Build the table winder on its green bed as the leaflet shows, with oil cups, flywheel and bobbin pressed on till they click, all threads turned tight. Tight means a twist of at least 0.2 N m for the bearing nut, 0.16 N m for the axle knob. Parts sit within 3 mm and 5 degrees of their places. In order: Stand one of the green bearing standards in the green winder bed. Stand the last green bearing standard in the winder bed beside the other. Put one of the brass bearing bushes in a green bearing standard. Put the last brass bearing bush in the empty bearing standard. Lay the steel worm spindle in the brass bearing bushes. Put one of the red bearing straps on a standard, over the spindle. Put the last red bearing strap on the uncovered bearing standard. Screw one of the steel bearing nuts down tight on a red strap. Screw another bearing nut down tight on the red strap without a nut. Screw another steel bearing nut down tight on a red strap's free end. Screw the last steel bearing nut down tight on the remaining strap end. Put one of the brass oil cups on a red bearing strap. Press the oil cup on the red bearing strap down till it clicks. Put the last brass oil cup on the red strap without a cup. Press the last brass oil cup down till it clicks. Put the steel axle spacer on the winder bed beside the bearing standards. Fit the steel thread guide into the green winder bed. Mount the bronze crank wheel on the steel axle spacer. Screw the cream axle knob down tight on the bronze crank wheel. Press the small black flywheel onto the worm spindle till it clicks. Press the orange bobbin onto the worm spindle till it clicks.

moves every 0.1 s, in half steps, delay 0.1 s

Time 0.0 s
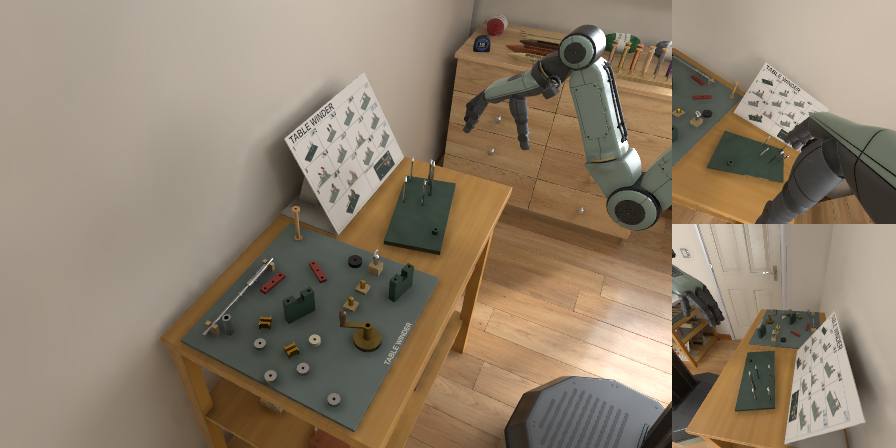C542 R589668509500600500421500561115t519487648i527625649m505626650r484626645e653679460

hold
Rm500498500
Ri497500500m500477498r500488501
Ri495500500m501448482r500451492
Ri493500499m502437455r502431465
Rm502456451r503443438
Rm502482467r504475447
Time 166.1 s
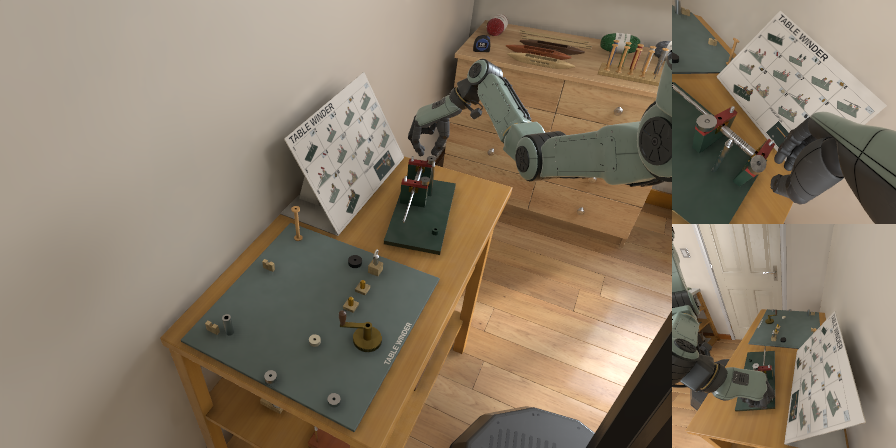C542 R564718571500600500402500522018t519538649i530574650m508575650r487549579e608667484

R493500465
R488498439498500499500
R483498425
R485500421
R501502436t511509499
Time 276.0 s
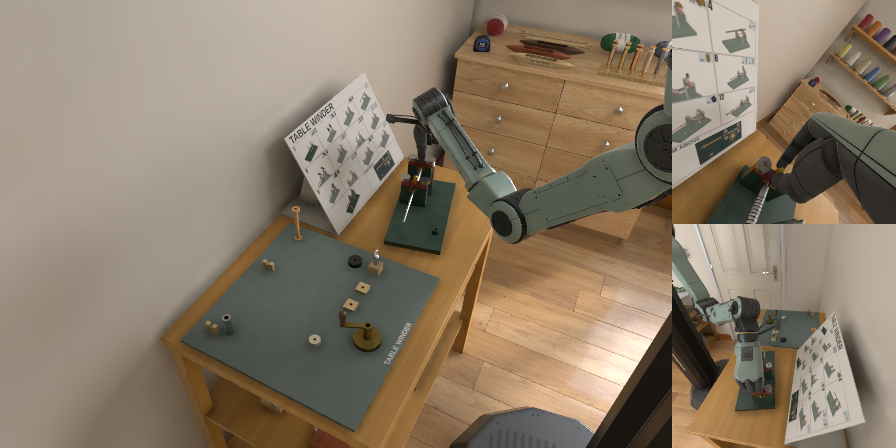C542 R559716563501600504530496595001t519541648i522566650m508554576r487552568e592686458

R500504500
R501504498
R501504498
R500504500
R500504500
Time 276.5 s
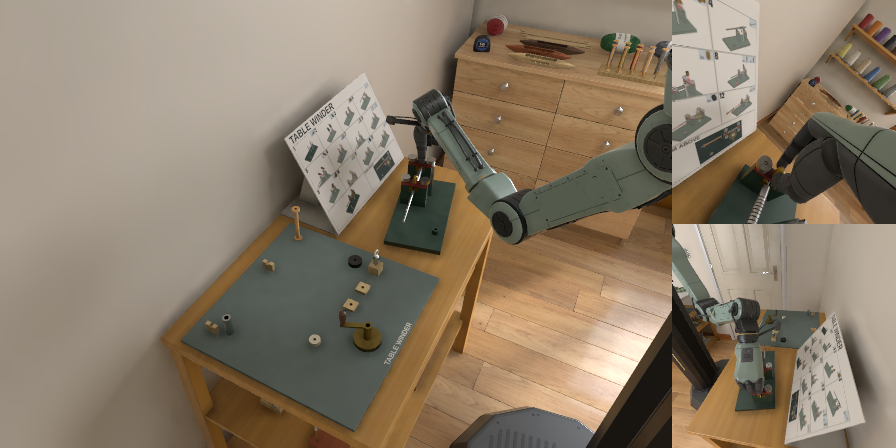C542 R559717563501600504530496595001t520541648i522567650m508554576r487552568e592686458

hold
hold
Rt502510497i502491497
Rt500502499i500498499
R501498498t500499500i500501500
hold
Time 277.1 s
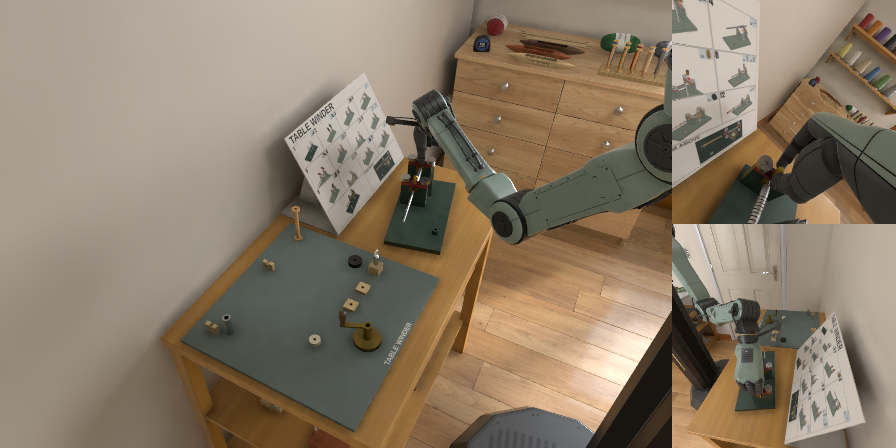C542 R559718563501600504530496595002t520540648i522567650m508554576r487552568e592686458

Rt500499500
R500496500t500499500i500501500
R500488500501500502500t500496500i499503500
R500480500t500493500i498510499m500498504r500498504
R500474500503500503500t500495500i499508499m500499504r500499506
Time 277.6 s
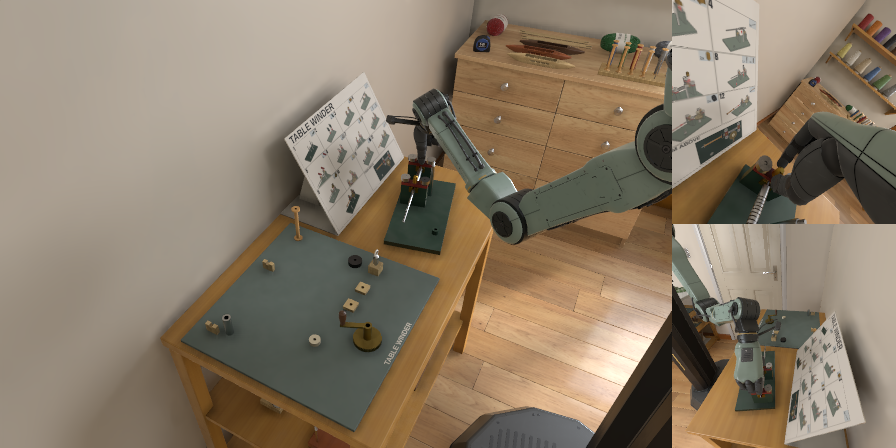C542 R559716563500600504530496595006t520537648i522570651m508554576r487552568e593686458

R501470502505500505500t500499500i499505500m500499508r500499506
R505476512503500505500t500502500r500499506
R507488521503500505500m500500503r500498505
R506500522m500500503r500499504
R504508516501500502500
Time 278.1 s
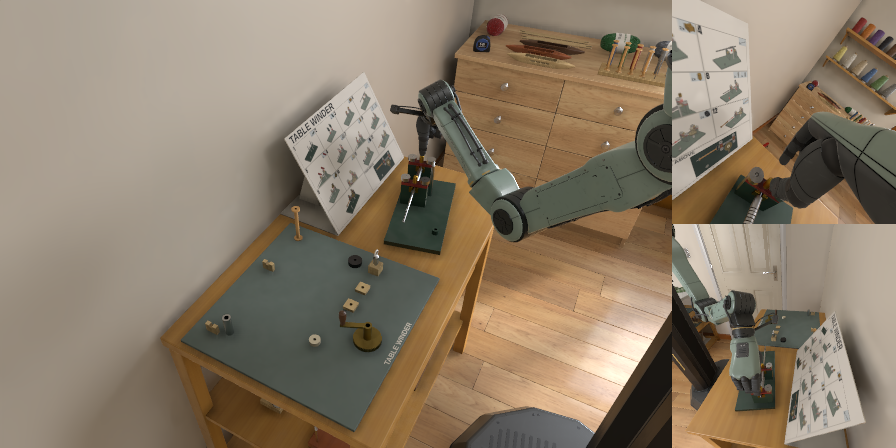C542 R559710565496600507530494595012t520534648i520578650m508552585r487549577e593686459

R502510507m499500503r500500501
R502510501m499500503
R501508498
R501510498
R499514498
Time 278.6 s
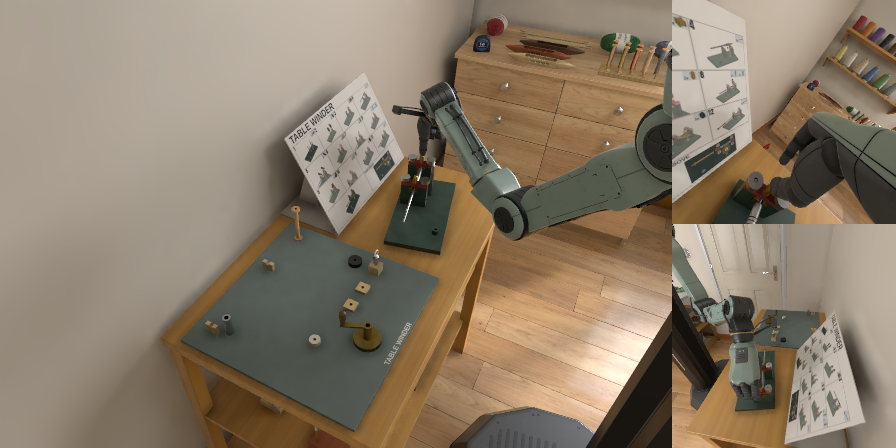C542 R560712567495600508531494595011t520535648i520578650m508552589r487549579e594686460

R499518498
R501522498
R501524498t500499501
R501524498t500498501
R501526498
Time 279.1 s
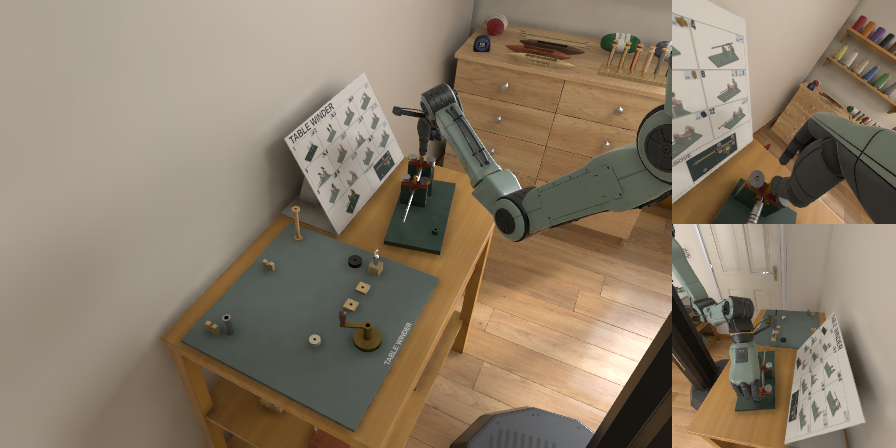C542 R560713567494599508531494595009t520537648i520578650m508552589r487549579e594686459

Rt499496502
hold
Rt499495502
hold
R500526500t499494501
R500520500t499493501
R499514502
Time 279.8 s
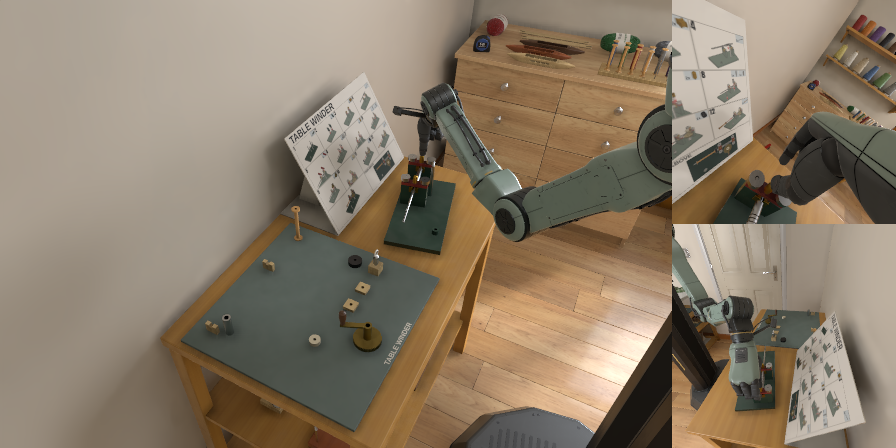C542 R560713567494600508531494595009t519537648i520578650m508552589r487549579e594686460

R499506502
R500500500t500494502
R500496500t500494501
R500494500
R500488500t500502499
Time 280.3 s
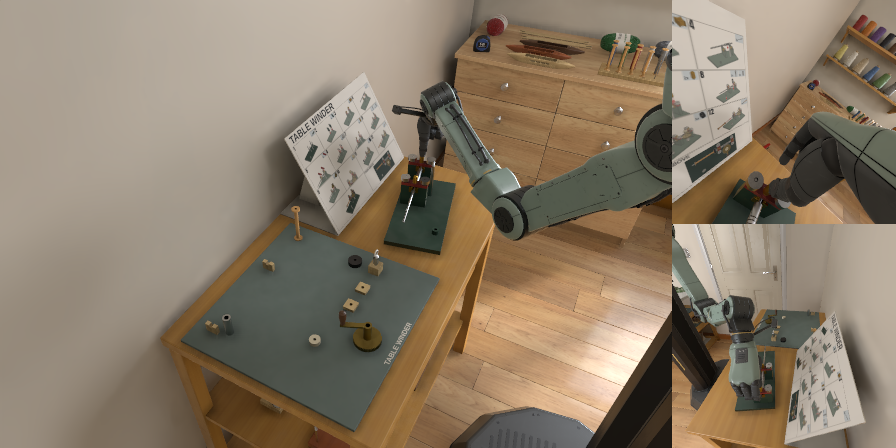C542 R560712567495600508531494595016t519530650i520578650m508552589r487549579e594685460

R500484500t500504499
R500476500t500504499
R500470500
R500470500
R500476500t500501500
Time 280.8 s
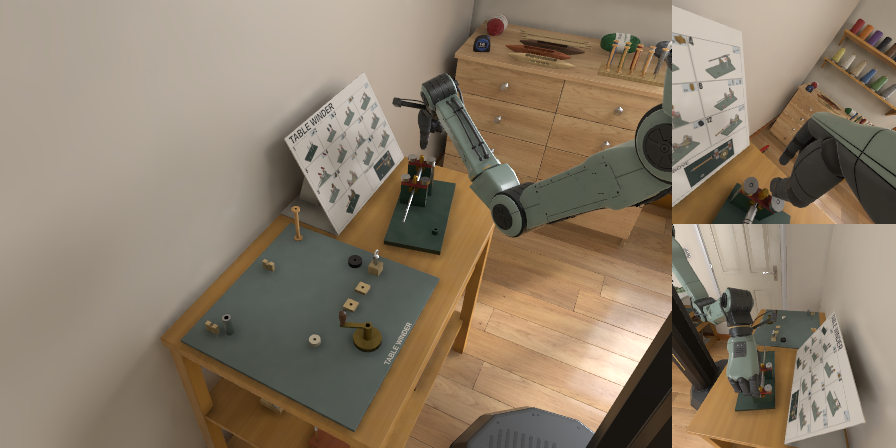C542 R560706567495600508531494595012t519534649i520578650m508552589r487549579e593684461

R500486500
R500494500
hold
hold
R488502484t500498500i500501500
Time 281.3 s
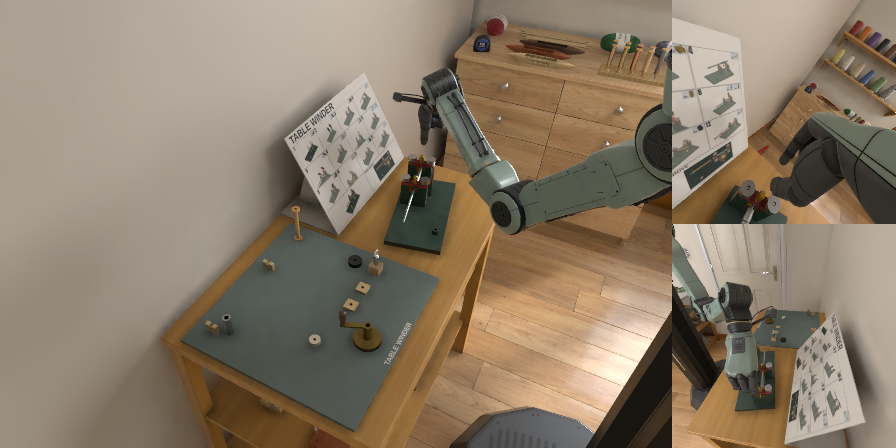C542 R560703567495600508531494595011t519535649i520578650m508552589r487549579e593683462

R474502468501500502500t500495500i499505500
R459502451501500504500t500495500
R449502438501498504500
R440504425501496504500i500501500
R432504417500498506500
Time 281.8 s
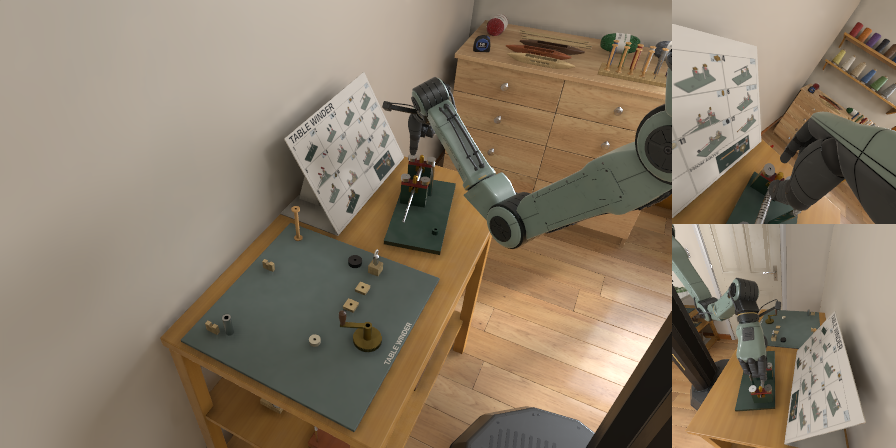C542 R548704553491599509529494595018t519530649i520582650m508552589r487549579e590688453

R427502411500498506500
R424504406500496508500
R424506406500496508500
R424506406502496509500
R424508408501496511500
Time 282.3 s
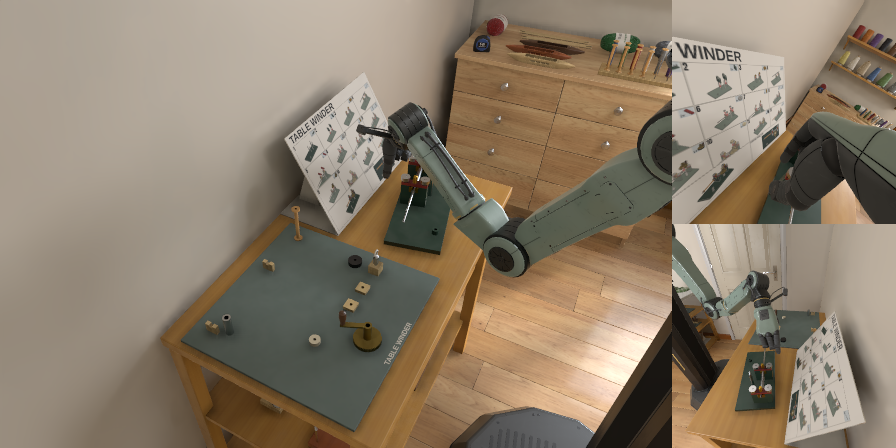C542 R529705530485598511528494596018t519530649i520582650m508552589r487549579e587693442

R424510408499494510500
R424512408499494510500
R424512408499496510500
R424512406501496511500
R424512406501494511500
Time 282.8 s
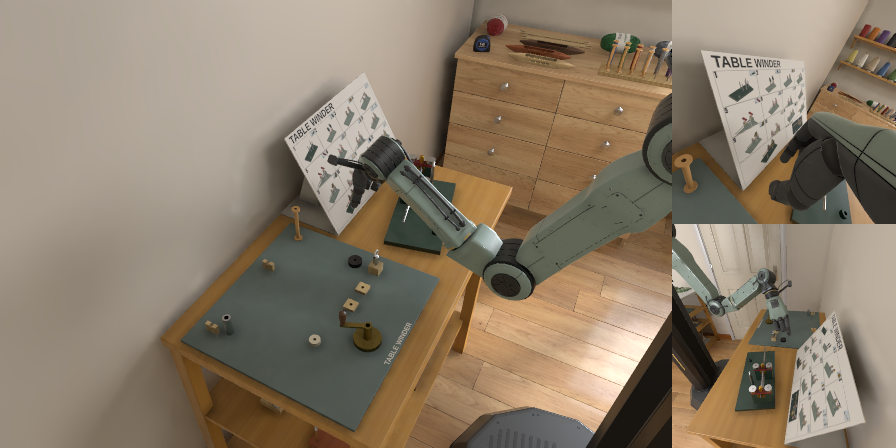C542 R505708502474596512524495597018t519530649i520582650m508552589r487549579e583696427

R426512409499494510500
R426512409499496510500
R426512409501496511500
R426514409501494511500
R426514409499494510500
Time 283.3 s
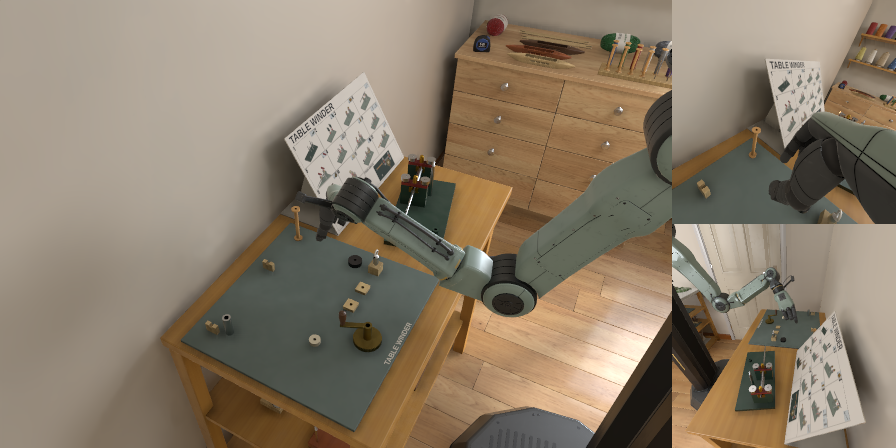C542 R483711476464593512520495598018t519530649i520582650m508552589r487549579e578696417

R426516409499496510500
R426518409499496510500
R425518411499496510500
R428520414500496508500
R432518417500496508500
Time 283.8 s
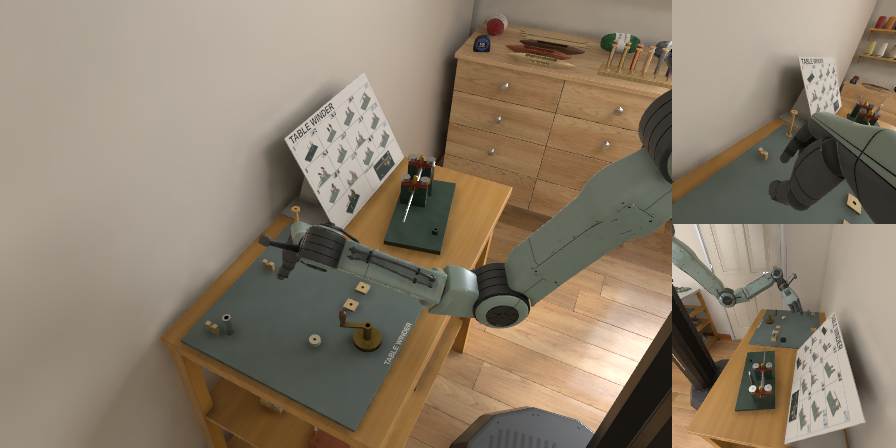C542 R462716451456589511517496598018t519530649i520582650m508552589r487549579e568691408

R440516425500496508500
R447514436500496506500
R455510444
R463508454499498504500
R472508465
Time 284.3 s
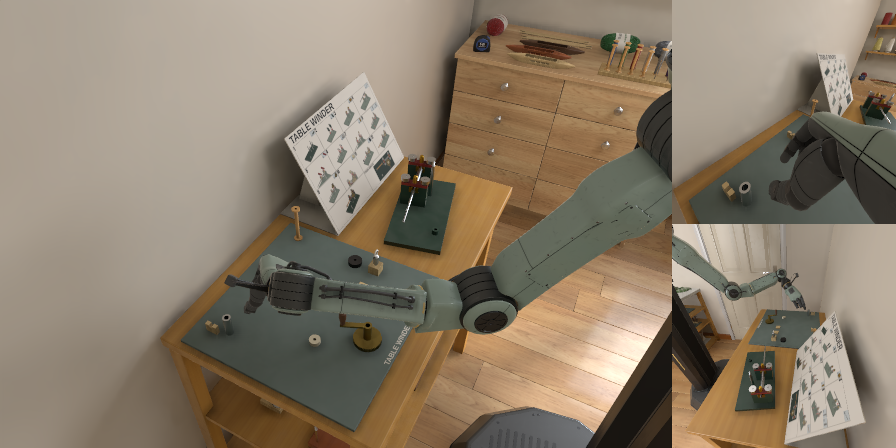C542 R448720434452587511516496599018t519530649i520582650m508552589r487549579e561686402

R480506476
R489502487
hold
hold
hold
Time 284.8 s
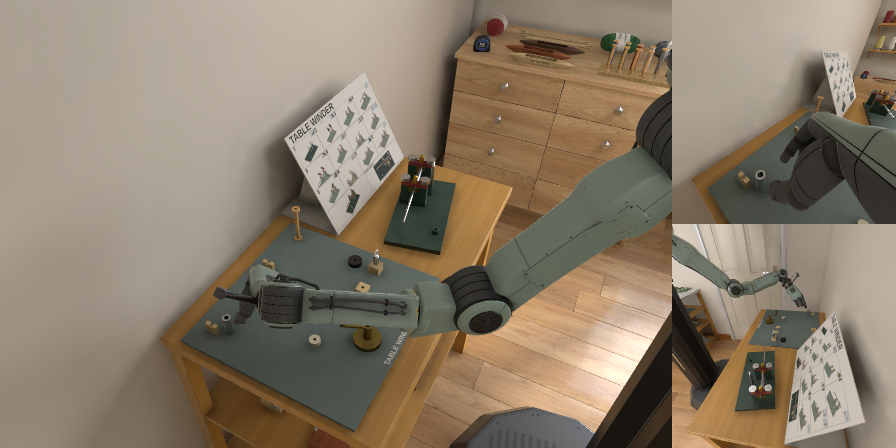C542 R445721429451587510515497599018t519530649i520582650m508552589r487549579e557683399

R489508503499498502500
R476518506
R469526506
R469530506
R476530506500498500500
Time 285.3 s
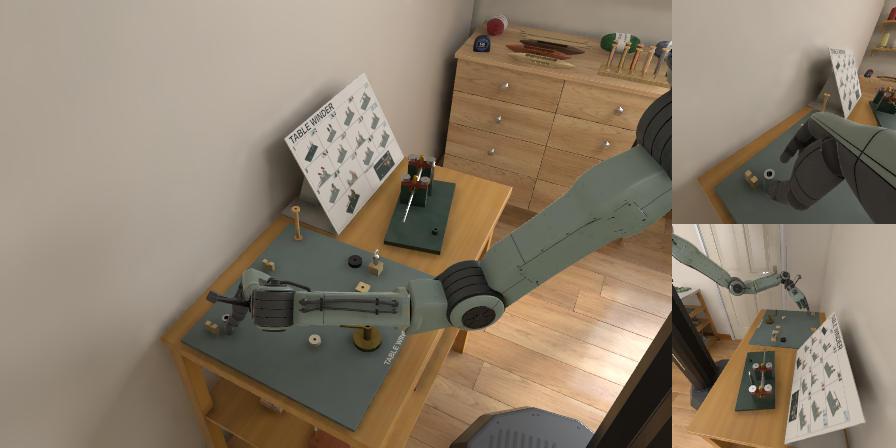C542 R438726431450586510514497599018t519530649i520582650m508552589r487549579e552679400

R482526503
R489520503
R491514502
hold
hold
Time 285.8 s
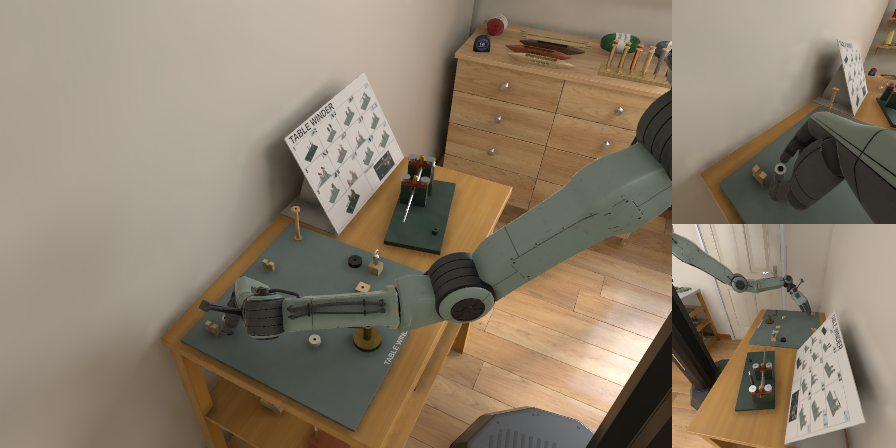C542 R435731431450586509513497599018t519530649i520582650m508552589r487549579e548675400

hold
hold
R499500502t500504500i500495500
Rt500505500i500494500
Rt500505500i500494500
Rt500504500i501493500
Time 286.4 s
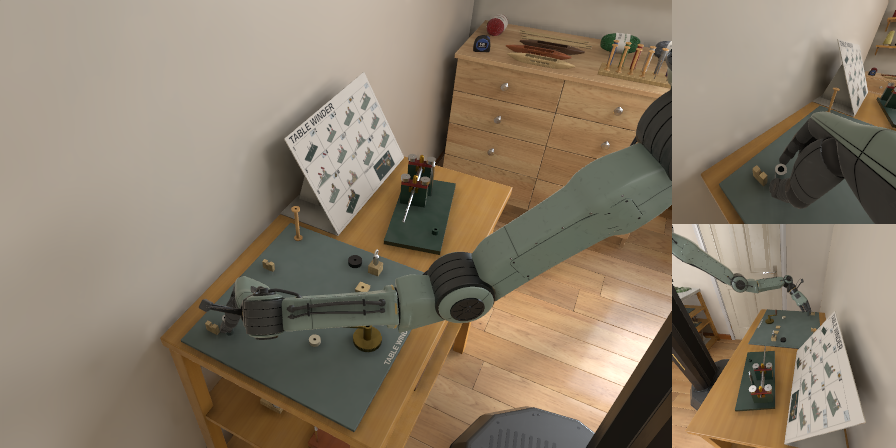C542 R435731432450586509513497599011t519534649i521577650m508552589r487549579e548675400

Rt500504500i501494500
Rt500504500i501493500
Rt500504500i500498500
Rt501504499i501494498
Rt501509497i502489496m500500497r500500497
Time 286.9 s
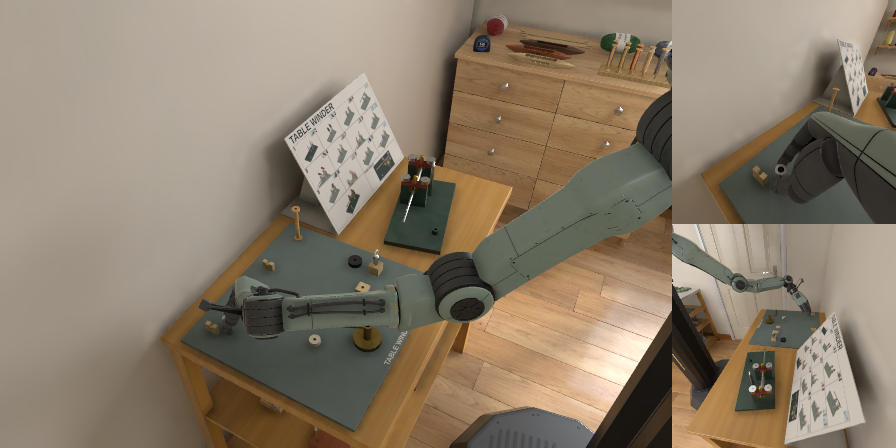C542 R435731432450586509513497599005t520538649i521571651m507552589r487549579e548675400

Rt501513496i502485495m501500496
R500492500t501514496r500500496
R502476501t501514496m500500496r500500497
R510462509m500500496r500500497
R527452524m500500496r500500497
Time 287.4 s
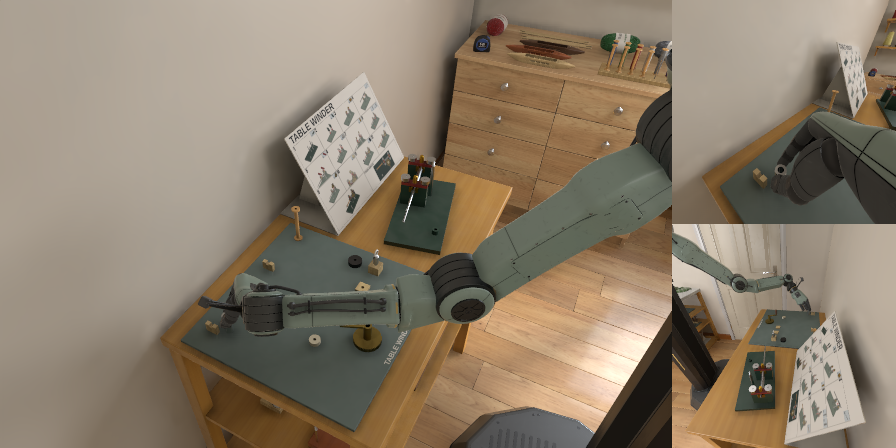C542 R436726432450586509513497599004t520538648i521570650m508553583r487549574e550677401

R545454539500502500500m500500496r500501497
R560460554t501514496m500500496r500501497
R571466565500502500500
R580470572500504500500m500501497r500501497
R586470578
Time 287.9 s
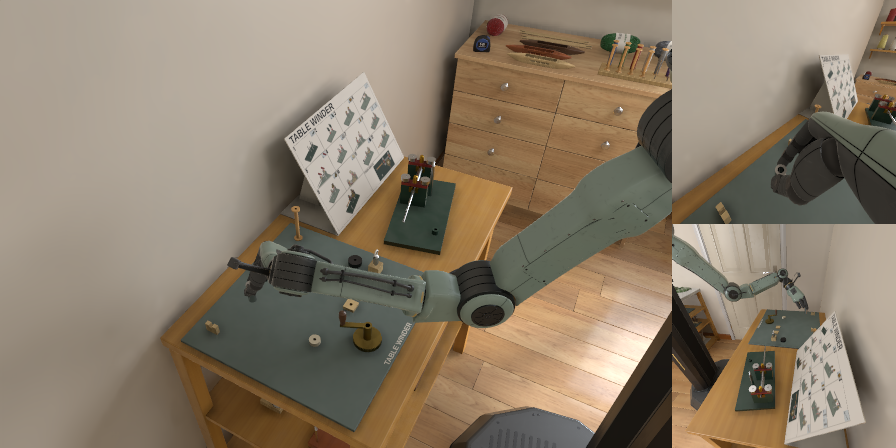C542 R451716445450586510515497599004t520538648i521570650m508553578r487550570e561686405

R590472581501504498500
R591472583501506498500m500501499r499501499
R591474583500506500500
R591476583
R592476581502504499500
